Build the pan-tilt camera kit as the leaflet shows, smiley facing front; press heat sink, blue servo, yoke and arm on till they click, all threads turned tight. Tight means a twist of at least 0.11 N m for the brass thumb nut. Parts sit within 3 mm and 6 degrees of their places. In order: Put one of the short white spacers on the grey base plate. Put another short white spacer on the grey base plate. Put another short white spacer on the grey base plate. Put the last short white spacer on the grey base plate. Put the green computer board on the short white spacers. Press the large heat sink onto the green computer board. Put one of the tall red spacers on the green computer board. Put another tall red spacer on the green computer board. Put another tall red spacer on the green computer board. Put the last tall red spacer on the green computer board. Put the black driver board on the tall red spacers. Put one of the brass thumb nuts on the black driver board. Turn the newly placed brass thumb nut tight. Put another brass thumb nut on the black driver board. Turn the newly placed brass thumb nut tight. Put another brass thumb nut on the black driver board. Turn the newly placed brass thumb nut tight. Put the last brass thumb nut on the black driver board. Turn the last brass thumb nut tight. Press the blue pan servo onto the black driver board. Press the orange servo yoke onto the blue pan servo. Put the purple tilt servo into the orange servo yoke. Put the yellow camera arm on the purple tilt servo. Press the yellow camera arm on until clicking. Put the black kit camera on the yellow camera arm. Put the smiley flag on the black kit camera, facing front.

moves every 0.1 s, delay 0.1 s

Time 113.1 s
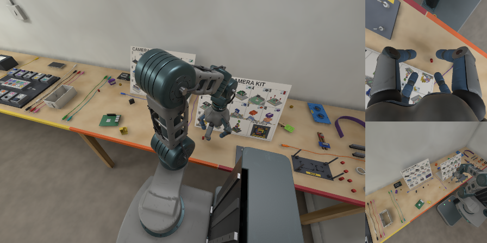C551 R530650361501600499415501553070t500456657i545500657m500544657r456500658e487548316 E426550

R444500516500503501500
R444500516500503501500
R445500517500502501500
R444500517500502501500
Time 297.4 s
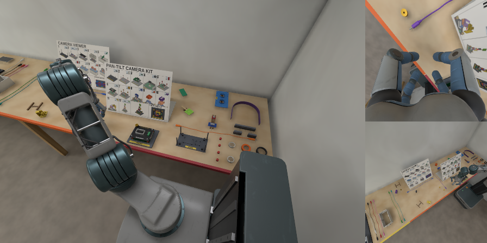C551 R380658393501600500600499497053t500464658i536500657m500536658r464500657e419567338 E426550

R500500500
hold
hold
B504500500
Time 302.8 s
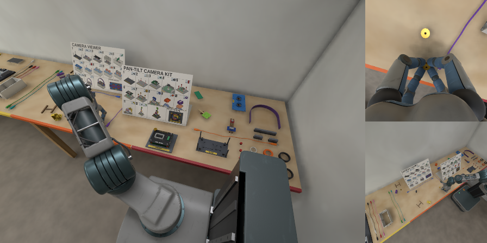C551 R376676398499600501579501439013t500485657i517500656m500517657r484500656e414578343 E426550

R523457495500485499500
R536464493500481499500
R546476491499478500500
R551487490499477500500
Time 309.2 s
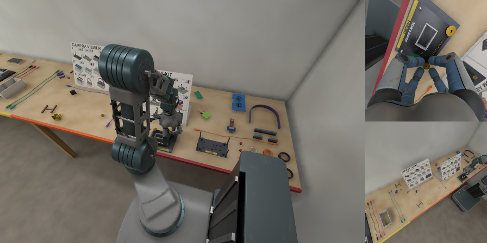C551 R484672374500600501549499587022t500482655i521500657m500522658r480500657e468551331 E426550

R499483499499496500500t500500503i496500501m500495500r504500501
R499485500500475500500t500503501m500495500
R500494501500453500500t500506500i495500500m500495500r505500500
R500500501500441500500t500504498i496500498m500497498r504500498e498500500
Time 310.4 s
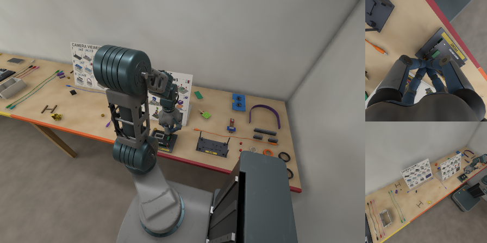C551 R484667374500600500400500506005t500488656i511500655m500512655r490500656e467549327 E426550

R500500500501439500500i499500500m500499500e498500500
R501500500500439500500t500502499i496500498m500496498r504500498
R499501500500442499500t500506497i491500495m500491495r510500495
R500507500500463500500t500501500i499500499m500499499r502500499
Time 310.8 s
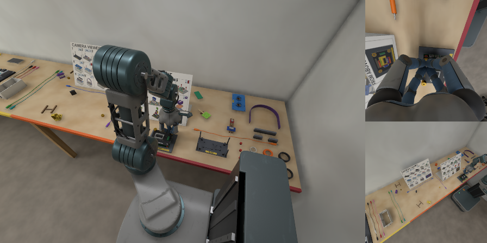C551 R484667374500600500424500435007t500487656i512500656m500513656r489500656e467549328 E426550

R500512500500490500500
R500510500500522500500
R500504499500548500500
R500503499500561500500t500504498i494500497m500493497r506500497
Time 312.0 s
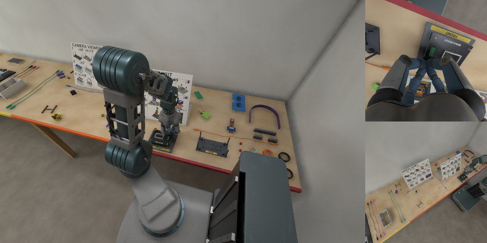C551 R484670374500600500444500583004t500489655i510500655m500511655r490500655e464551330 E426550

R499503499500563500500
R499503499500563501500
R499503499500563501500
R499503499500563501500
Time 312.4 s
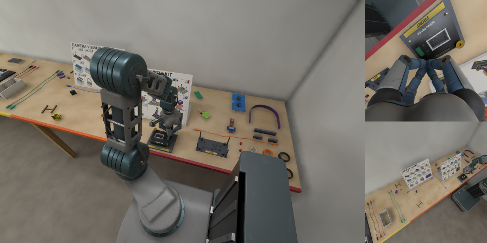C550 R484670374500600501530499595004t500489655i510500655m500511655r490500655e463552329 E426550

R499503499499563500500
R499503499499563500500
R499503499500563500500
R499503499501564501500
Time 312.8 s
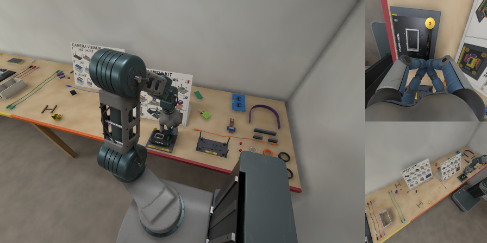C550 R484670374501600500588500547004t500489655i510500655m500511655r490500655e463552329 E426550

R499503500500564501500
R499503500500563500500
R499503500500563500500
R499503500500563500500
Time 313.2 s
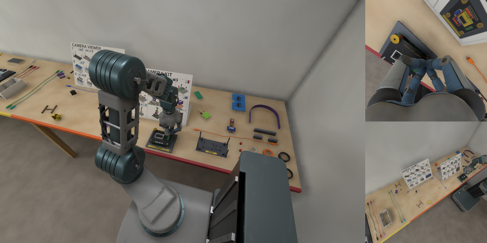C550 R484670374500600500586500449004t500489655i510500655m500511655r491500655e462553329 E426550

R499503500500563500500
R499503500500563500500
R499502500500560500500
R500499500500539500500
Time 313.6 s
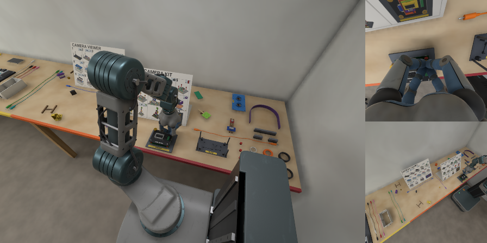C550 R484670374500600500525500403004t500489655i510500655m500511655r491500655e462553329 E426550

R500495500
R499495499500503500500
hold
R500500500
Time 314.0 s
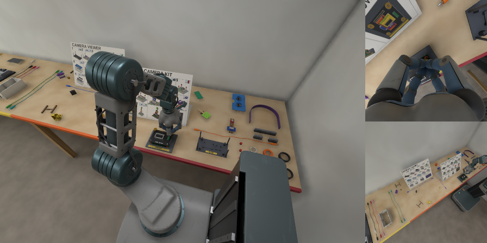C551 R484669374500600500491500400004t500488655i510500655m500511655r491500655e461553327 E426550

hold
hold
R500500500500475500500
R500500500500450500500t500501500i498500499m500498499r502500499
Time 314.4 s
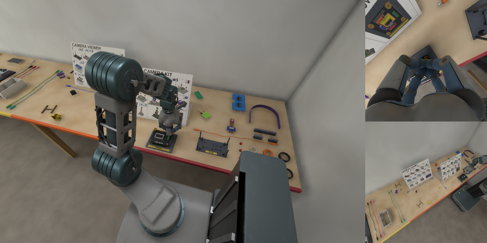C551 R484669374500600500495500400004t500488655i510500655m500511655r491500655e461553327 E426550

R500500500500439500500t500499501i501500500m500500501r499500500
R500500500500438500500i501500500m500501500
R500500500500438500500m500499499
R500500500500438500500i498500500r502500499
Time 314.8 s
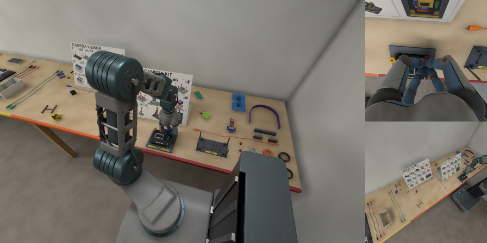C551 R484669374500600500565500424007t500487656i512500656m500513656r489500656e461553328 E426550

R500500500500438500500
R500500500500438500500
R500500500500438500500
R500500500500438500500
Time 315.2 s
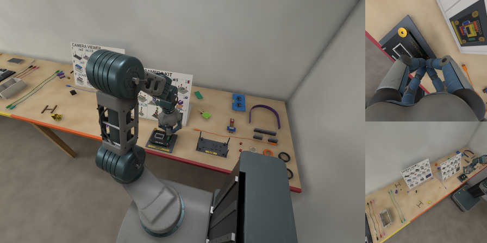C551 R484669374500600500600500503007t500487656i511500656m500513656r489500656e462552328 E426550

R500500500500438500500
R500500500500438500500
R500500500500438500500
R500500500499438500500
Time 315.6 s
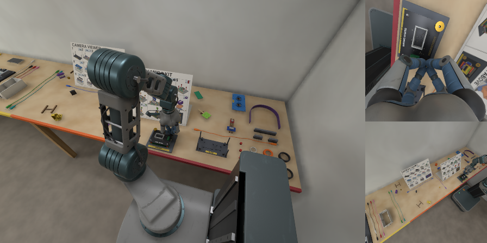C551 R484669374500600501560499580007t500487656i511500656m500513656r489500656e463551328 E426550

R500500500499438500500
R500500500500438500500
R500500500500438500500
R500500500500438500500
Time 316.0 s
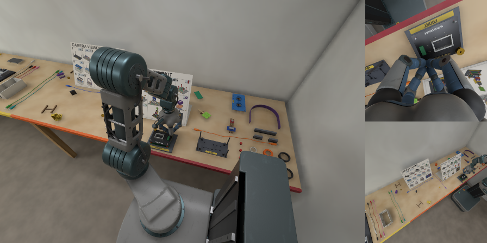C551 R484669374500600500464500593007t500487656i511500656m500513656r489500656e464551329 E426550

R500500500500437500500
R500500500500437500500
R500500500500438500500
R500500500500438500500
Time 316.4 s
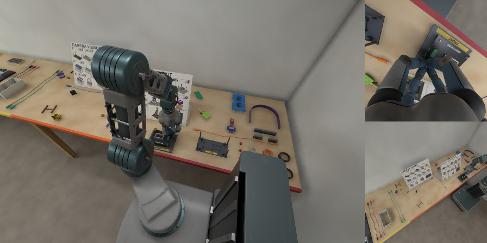C551 R484669374500600500404500530007t500487656i511500656m500513656r489500656e466550329 E426550

R500500500500438500500
R500500500500438500500
R500500500500438500500
R500500500500442500500
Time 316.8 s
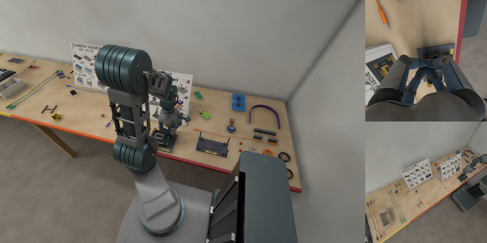C551 R484669374500600500417500444007t500487656i511500656m500513656r489500656e468549329 E426550

R500503500500463500500
R500507500500490500500
R500506500500523500500
R500503500500548500500t500502499i497500498m500496498r504500498
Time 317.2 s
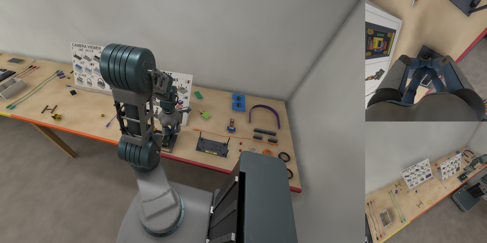C550 R484670374500600500445500417007t500487656i511500656m500513656r489500656e469550330 E426550

R499503500500560500500t500506498i492500496m500491496r509500496
R500503500500563500500t500508496i489500494m500488494r512500494
R500503499500564500500
R499503499500564500500i490500495m500490495r510500495
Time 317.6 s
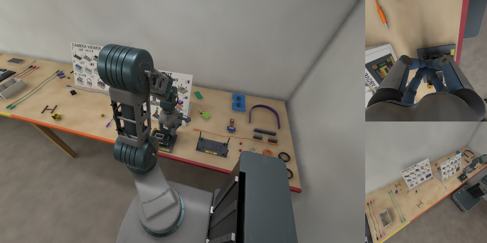C550 R484670374500600500403500474004t500488656i510500655m500511655r490500655e468550330 E426550

R499503499500564500500t500505498i492500496m500492496r508500496
R499503499499563501500t500504498
R499503499499563501500i493500496m500493496r507500496
R499503499499564500500i494500497m500493497r506500497
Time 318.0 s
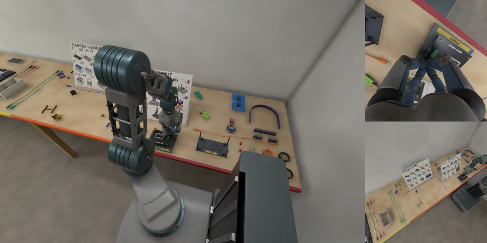C550 R484670374500600500427500568004t500489656i510500655m500511655r490500655e466551330 E426550

R499503499500564500500t500503498m500494497
R499503499500563500500
R499503499500563500500
R499503499499564500500t500505498i492500496m500492496r508500496
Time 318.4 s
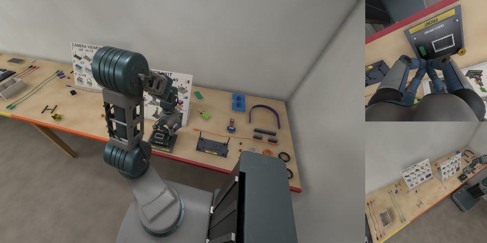C550 R484670374500600500508500600004t500488656i510500655m500512656r490500655e464551330 E426550

R499503499500564501500t500506497i491500495m500490495r509500495
R499502499500563501500r510500495
R499502499500563500500
R499502500500563500500r509500495
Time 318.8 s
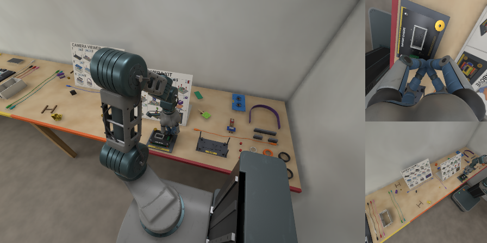C550 R484670374500600500583500556004t500488656i510500655m500511656r491500655e463552329 E426550

R499502500500564500500m500491495
R499502499500564500500i492500496
R499502499500563500500r508500496
R499502500500563500500
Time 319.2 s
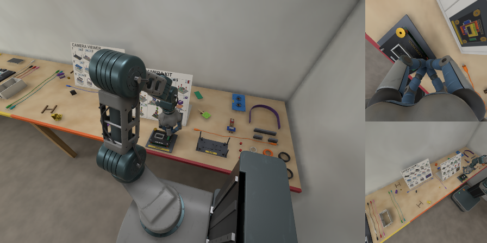C551 R484670374500600500595500469004t500488656i510500655m500511655r491500655e462553329 E426550

R499502499500564500500
R499502499500564500500
R499502499500563500500t500505498
R499502499500559500500
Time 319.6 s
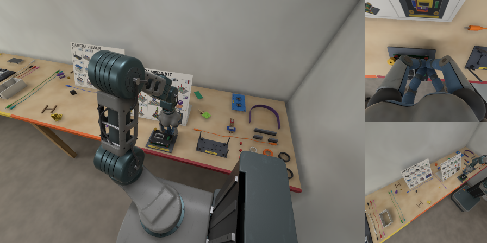C551 R484670374500600500535500406004t500488656i510500655m500511655r491500655e462553329 E426550

R499498499500539500500
R499495499m500492496
Rt500504498i493500497m500493497r507500497
R500498500t500498501i504500502m500503502r496500502
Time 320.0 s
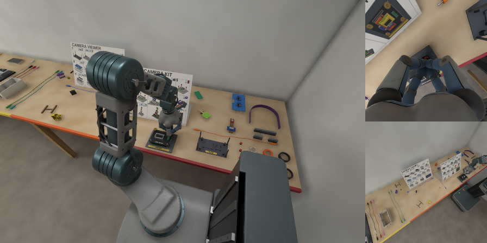C551 R484669374500600500491500400004t500488656i510500655m500511656r490500655e461553327 E426550

hold
hold
hold
R500500500500476500500
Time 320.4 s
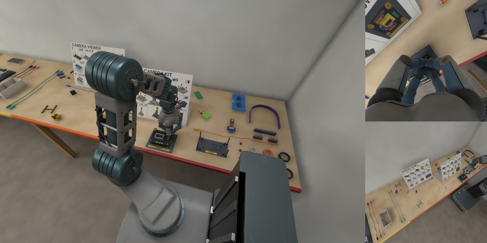C551 R484669374500600500491500400009t500486657i513500657m500514657r487500657e461553328 E426550

R500500500500451500500
R500500500500439500500
R500500500500438501500
R500500500500437501500
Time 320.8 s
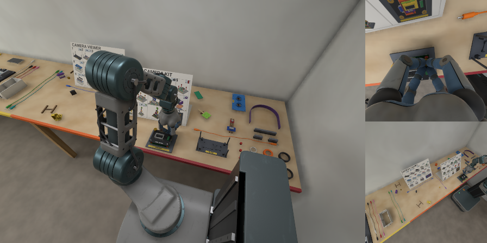C551 R484669374500600500545500411009t500486657i513500657m500514657r487500657e461553328 E426550

R501500500500437500500
R500500500500438500500
R500500500500438500500
R500500500500438500500
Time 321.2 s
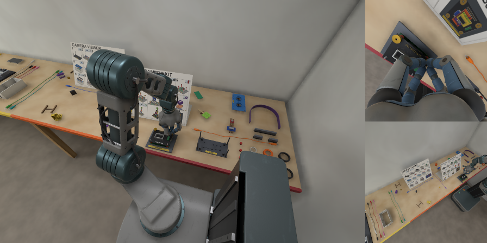C551 R484669374500600500598500480009t500486657i513500657m500514657r487500657e462552328 E426550

R500500500500438500500
R500500500500438500500
R500500500500438500500
R500500500500438500500
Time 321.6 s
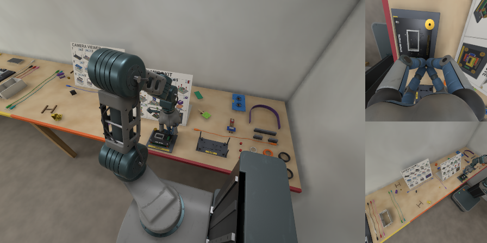C551 R484669374500600500569500572009t500486657i513500657m500514657r487500657e463551328 E426550

R500500500500438500500
R500500500500437500500
R500500500500437500500
R500500500500438500500
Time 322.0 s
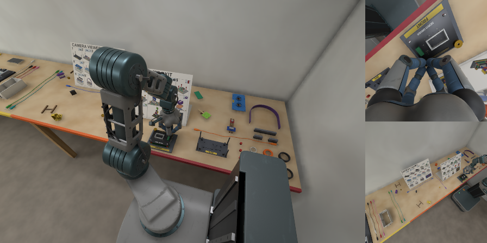C551 R484669374500600500486500599009t500486657i514500657m500514657r487500657e464551328 E426550

R500500500499438500500
R500500500499438500500
R500500500500438500500e501500500
R500500500500438500500
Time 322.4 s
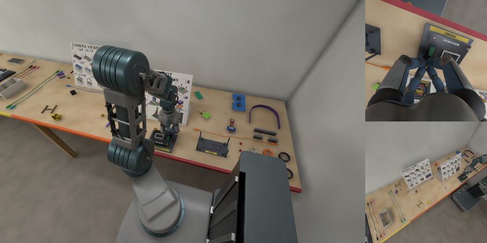C551 R484669374500600500414500551009t500486657i514500657m500514657r487500657e466550329 E426550

R499500499500438500500
R500500500500438500500
R501500500500438500500
R500500500500438500500
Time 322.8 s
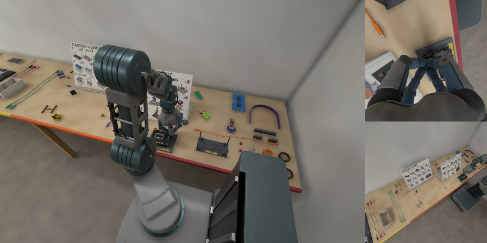C551 R484669374500600500407500464009t500486657i514500657m500514657r487500657e467550329 E426550

R500501500500442501500
R500504500500463501500
R500506500500489500500
R500505500500522500500
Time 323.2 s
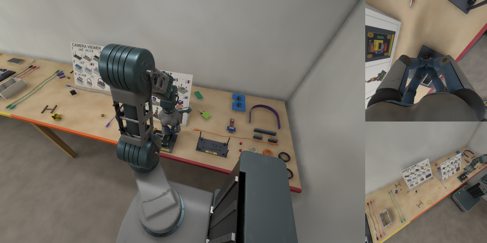C551 R484670374500600500448500414009t500486657i513500657m500514657r487500657e469550330 E426550

R500503500500548500500r499500500
R500502499500561500500t500499501
R499502499500563500500
R499502499500564500500
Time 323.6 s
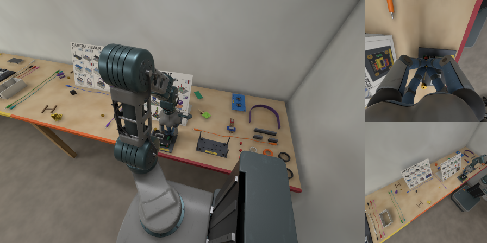C551 R484670374500600500412500453008t500487657i513500657m500514657r486500657e468550330 E426550

R500502500499564500500i501500501
R500502499499564500500t500499501r499500501
R500502499500563500500
R499502499500563500500i501500501
